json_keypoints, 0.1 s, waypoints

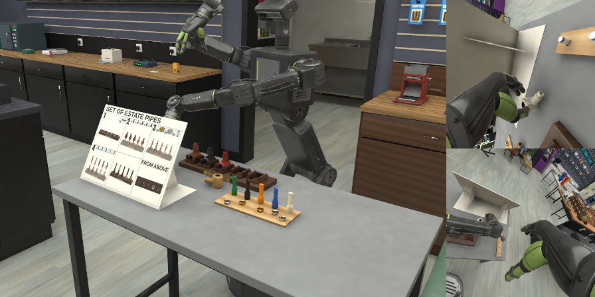R 409 -126 448, 0 0 -100, 100 0 0, 96, tips 15 -12 123, 21 106 124, 4 106 125, -13 107 122, -28 104 102. L 629 25 65, 0 54 -84, -100 1 0, 32, tips 15 -23 124, 24 -71 125, 7 -70 125, -10 -40 66, -21 -39 60. Base. Camera 1267 1443 642, -51 -79 -34, -84 54 1
{"right": {"points": [408.8, -126.3, 567.6, 350.5, -126.2, 447.8, 466.5, -126.3, 447.5], "thumb": [14.9, -11.9, 123.1], "index": [21.1, 105.6, 124.2], "middle": [3.9, 106.2, 125.3], "ring": [-12.6, 106.7, 121.6], "little": [-28.2, 104.3, 102.2]}, "left": {"points": [628.8, -40.6, 165.5, 603.0, 24.9, 64.9, 655.3, 24.3, 64.7], "thumb": [15.2, -23.1, 123.9], "index": [23.8, -70.5, 125.3], "middle": [6.8, -70.4, 125.1], "ring": [-9.7, -40.2, 65.9], "little": [-21.5, -39.3, 59.7]}, "base": [0.0, 0.0, 0.000]}

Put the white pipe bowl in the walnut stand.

{"right": {"points": [408.4, -125.4, 567.8, 350.3, -125.5, 447.9, 466.3, -125.5, 447.7]}, "left": {"points": [628.6, -40.0, 151.0, 603.3, 25.9, 50.4, 655.7, 25.1, 50.5], "thumb": [15.4, -22.9, 123.9], "little": [-21.3, -39.3, 59.8]}, "base": [0.1, 0.7, -0.001]}
